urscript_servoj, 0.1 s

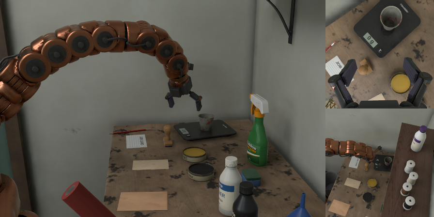R joints 68 16 4 11 14 22 132, 341 -668 142, 38 -22 -90, -50 -86 0, 96. Torso joints 505. Camera -952 -491 562, 95 -7 -31, -8 -100 -2
servoj([1.1906, 0.2854, 0.0681, 0.1968, 0.2493, 0.3895, 2.3004])
rq_move(0)
set_torso([0.505])

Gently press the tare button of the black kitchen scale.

halt
